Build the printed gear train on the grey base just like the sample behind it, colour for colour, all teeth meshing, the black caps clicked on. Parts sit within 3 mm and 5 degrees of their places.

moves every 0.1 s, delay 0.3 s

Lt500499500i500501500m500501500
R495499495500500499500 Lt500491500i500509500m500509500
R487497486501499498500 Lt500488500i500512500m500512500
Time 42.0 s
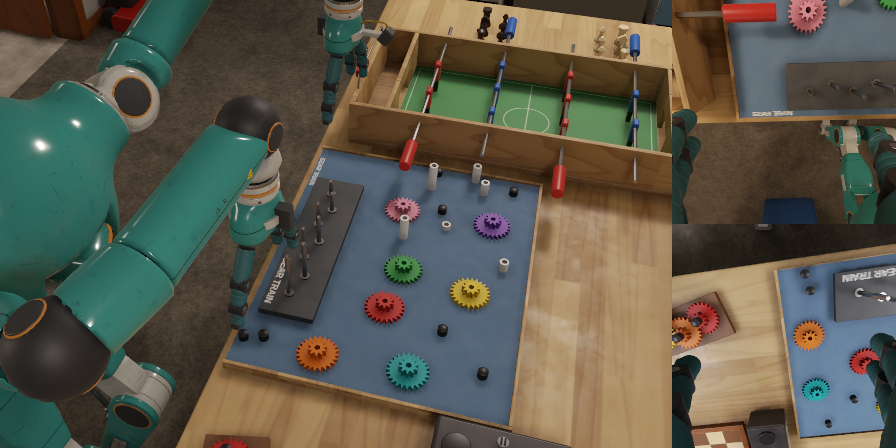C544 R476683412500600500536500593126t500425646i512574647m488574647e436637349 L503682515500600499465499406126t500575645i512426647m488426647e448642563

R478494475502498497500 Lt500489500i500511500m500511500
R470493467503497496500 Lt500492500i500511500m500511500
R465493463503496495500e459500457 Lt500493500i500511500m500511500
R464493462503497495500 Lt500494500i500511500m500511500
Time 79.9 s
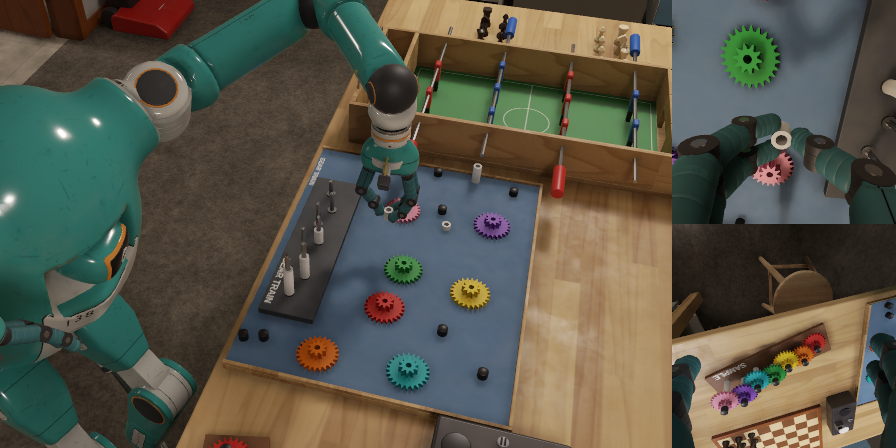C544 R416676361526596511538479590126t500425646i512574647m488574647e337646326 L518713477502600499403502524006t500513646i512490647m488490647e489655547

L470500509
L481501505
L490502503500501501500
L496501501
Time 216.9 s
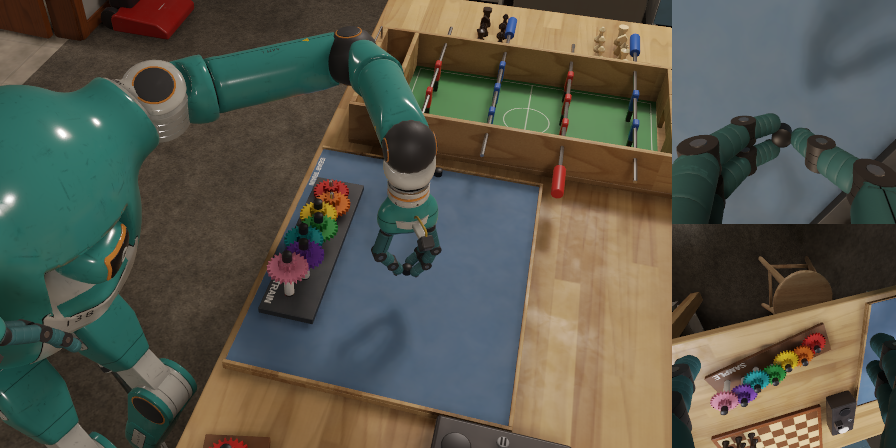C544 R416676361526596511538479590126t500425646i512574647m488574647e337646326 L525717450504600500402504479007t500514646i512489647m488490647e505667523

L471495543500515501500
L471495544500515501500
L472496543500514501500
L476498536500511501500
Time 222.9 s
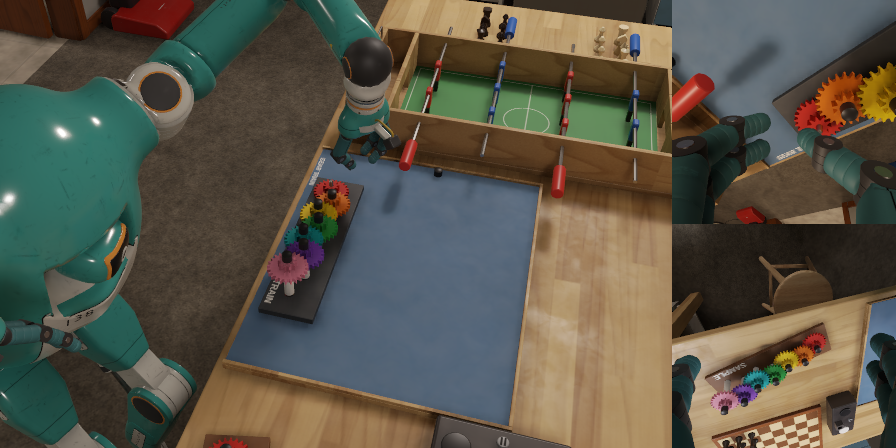C544 R416676361526596511538480590126t500425646i512574647m488574647e337646326 L512707502499596527421515441020t500519646i512482647m488482647e480649554

L513498505508480491500e510503490
L511499504507483492500e507495490
L512498504506483491500e505492491
L513499505507481490500e505491491
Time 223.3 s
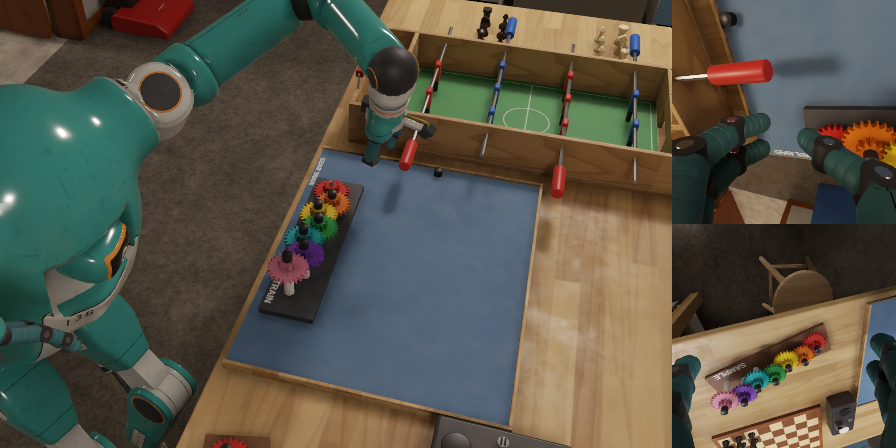C544 R416676361526596511538480590126t500425646i512574647m488574647e337646326 L520705505497592540457535417020t500519646i512482647m488482647e488655549

L514499506508480489500e507490487
L516499507509478487500e508490485
L518500507511475484500e509492484
L519502508511474482500e510493482
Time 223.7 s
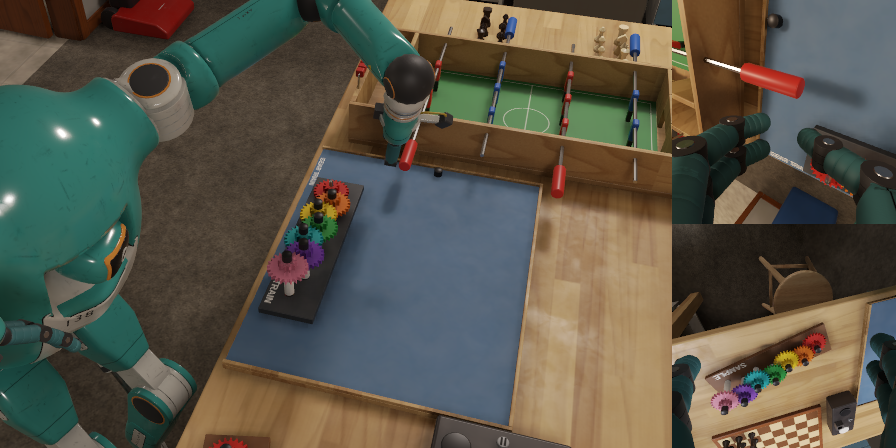C544 R416675361526596511538480590126t500425646i512574647m488574647e337646326 L526704507497587549487548413020t500519646i512482647m488482647e491652544

L520504508511475481500e510495482
L520505508511476480500
L519508507512476479500
L519511507512477478500e511503481
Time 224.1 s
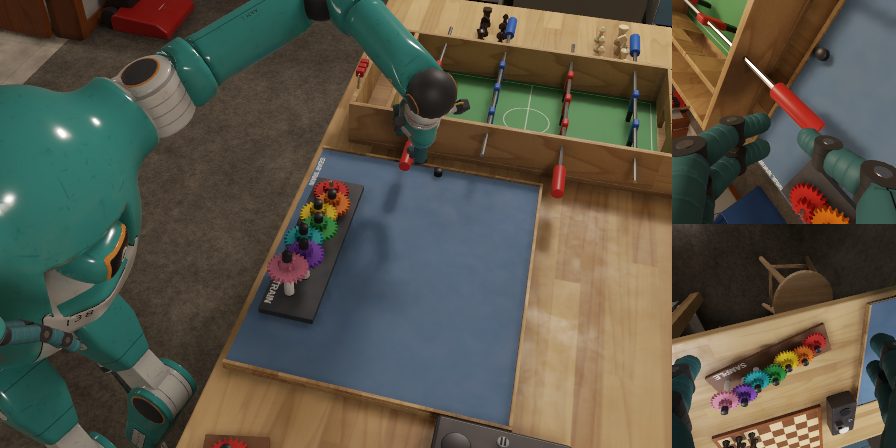C544 R416676361526596511538480590126t500425646i512574647m488574647e337646326 L535704511496579562536559427020t500519646i512482647m488482647e495648535

L520513507511478477500e511499477
L518522507510481478500e512503476
L516535506509484481500
L511539505507489486500
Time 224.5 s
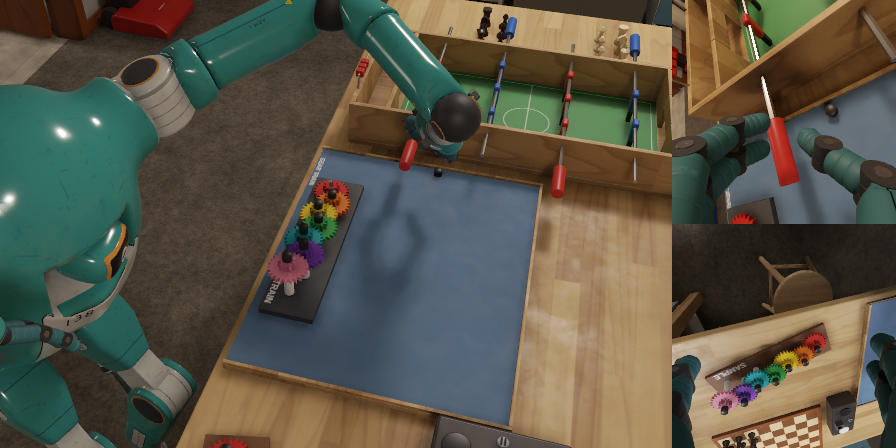C544 R416676361526596511538480590126t500425646i512574647m488574647e337646326 L542707514495570572571553454020t500519646i512482647m488482647e499649529

L506532503504494492500
L502522501501498496500
L501514500500499498500
L500507500
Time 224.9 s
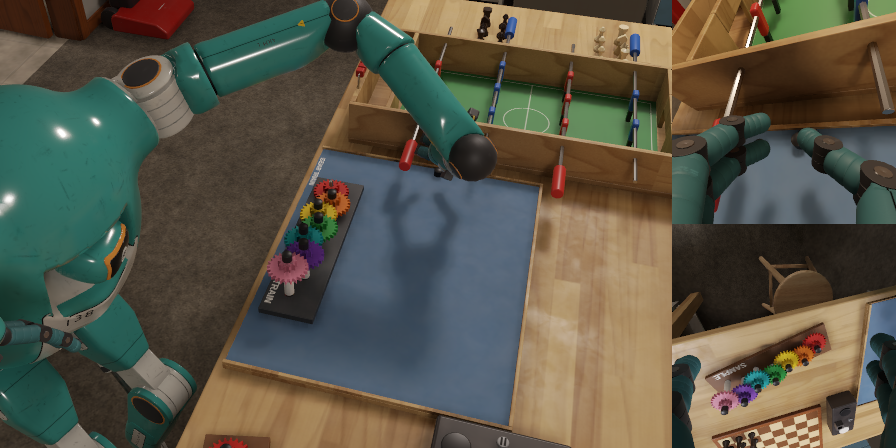C544 R416676361526596511538480590126t500425646i512574647m488574647e337646326 L549720517495560579592534480020t500519646i512482647m488482647e504654519

hold
L500500500
hold
hold
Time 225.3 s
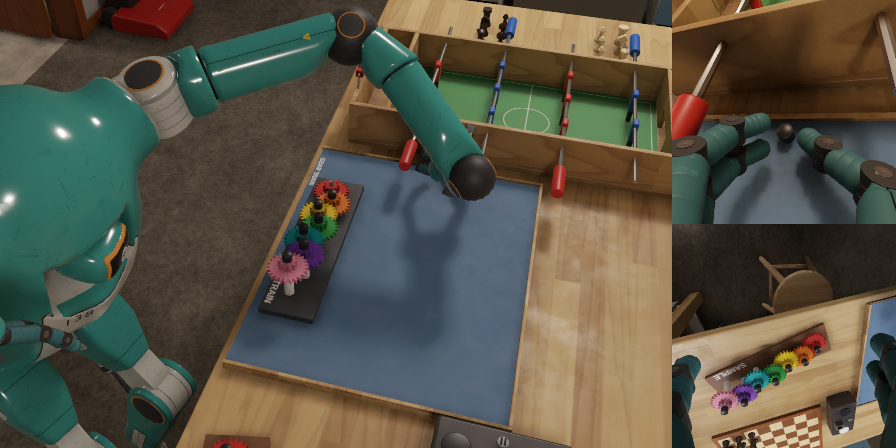C544 R416676361526596511538480590126t500425646i512574647m488574647e337646326 L550727517495560580594530483020t500519646i512482647m488482647e506657517

L500502503
L500505507
L500506510
L500506509
L500504506
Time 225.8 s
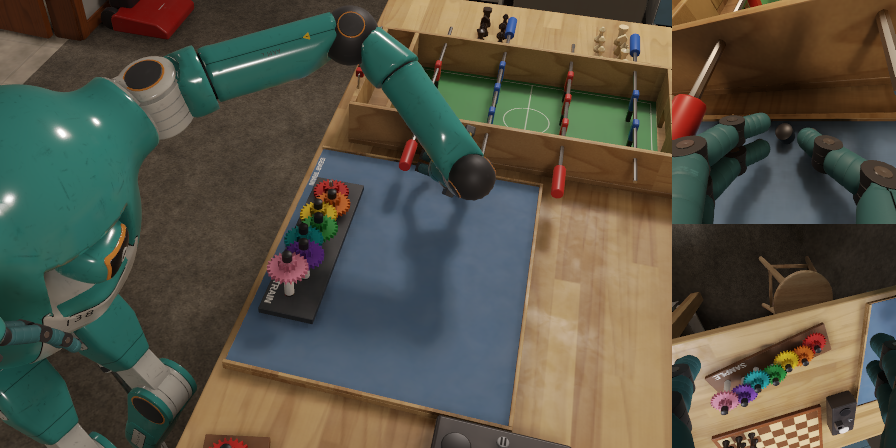C544 R416676361526596511538480590126t500425646i512574647m488574647e337646326 L550728518495560580594530483020t500519646i512482647m488482647e506657517

L500502503
Lt500501500
L500501501
Lt500495500i500505500m500505500
